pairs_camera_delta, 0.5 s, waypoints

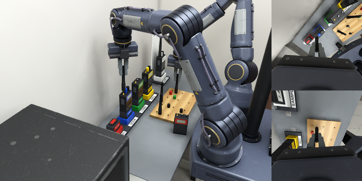R 216 -62 1373, -1 86 52, 96 16 -24, 10. L -51 -76 1078, -1 85 52, 97 -12 20, 10. Base. Camera 763, 1 -86 -52

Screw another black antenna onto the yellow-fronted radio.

R: position x=-102 y=-125 z=-104 rotation rx=+0.2 ry=-22.0 rz=-13.6 grip=-10 | L: position x=+0 y=+0 z=+0 grip=-10 | base forward=+0 left=+0 turn_left=+0.0
